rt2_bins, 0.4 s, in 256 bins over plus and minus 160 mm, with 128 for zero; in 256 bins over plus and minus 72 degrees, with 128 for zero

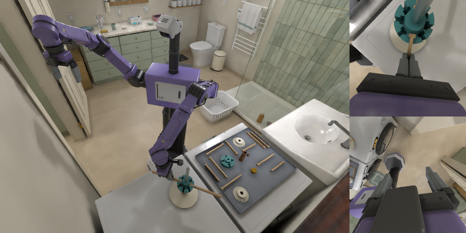R 431 -414 581, 0 0 -100, 0 -100 0, 94. L 582 114 146, 3 30 -95, 99 -11 0, 7. Base. Camera 996 195 1022, -70 -13 -70, -22 98 4

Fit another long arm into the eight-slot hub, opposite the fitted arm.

0 128 128 128 128 128 128 0 128 128 126 128 128 128 255 128 128 128
